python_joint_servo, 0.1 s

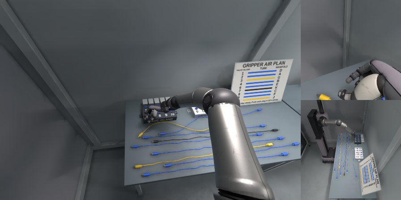R joints 106 16 16 70 47 -50 -69, 538 -35 97, -45 52 -73, 77 63 -2, 9, tips 13 24 105, 13 55 106, 5 36 62, -8 34 55. Torso joints 824. Base. Camera 132 -10 678, 69 -7 -72, -11 -99 0
arm.servo_j([1.851, 0.279, 0.275, 1.217, 0.814, -0.879, -1.207])
arm.gripper.move(0.009)
arm.move_thumb(0.013, 0.024, 0.105)
arm.move_index(0.013, 0.055, 0.106)
arm.move_middle(0.005, 0.036, 0.062)
arm.move_ring(-0.008, 0.034, 0.055)
torso.move(0.824)
base.move(0.000, 0.000, 0.000)

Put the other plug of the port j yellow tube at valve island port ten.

arm.servo_j([1.708, 0.245, 0.300, 1.069, 0.783, -0.969, -1.236])
arm.move_thumb(0.013, 0.023, 0.104)
arm.move_index(0.013, 0.054, 0.106)
